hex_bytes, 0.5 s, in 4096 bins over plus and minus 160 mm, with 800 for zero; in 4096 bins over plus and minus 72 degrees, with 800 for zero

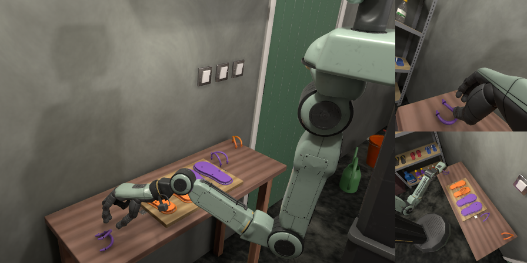R -228 722 830, -45 89 -12, -88 -41 25, 22, tips 19 36 149, 30 77 150, 8 77 150, -13 49 80. Camera 1616, 2 43 90, 100 -5 0

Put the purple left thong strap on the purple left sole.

7B07A786C7888A3832CEF800800800800800800800800800800800800
